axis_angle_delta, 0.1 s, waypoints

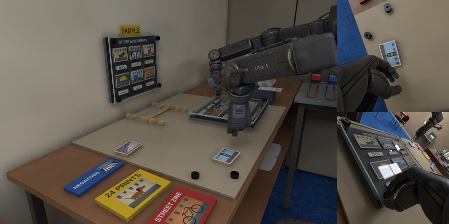R 537 -345 62, 0 0 -100, -22 98 0, 19, tips 13 23 105, 20 54 106, 5 55 106, -8 34 56, -18 33 50. L 430 206 100, 13 -79 -61, 15 -59 79, 14, tips 13 -26 104, 20 -52 105, 6 -53 106, -8 -34 55, -18 -33 50. Base. Camera 391 951 394, 30 -90 -32, -95 -31 -2

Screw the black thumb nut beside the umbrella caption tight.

right position: 0.0 0.0 -0.3; gripper: 1.4; thumb: 0.0 0.3 -0.1; index: 0.0 -0.2 0.0; middle: 0.0 -0.1 -0.1; ring: 0.0 0.0 0.0; little: 0.0 0.0 0.0
left position: 0.0 0.0 0.0; rotation: -0.55 -0.83 -0.01 0.3; gripper: 1.5; thumb: 0.0 0.0 0.0; index: 0.0 0.0 0.0; middle: 0.0 0.0 0.0; ring: 0.0 0.0 0.0; little: 0.0 0.0 0.0
base: 0.0 0.0 0.0
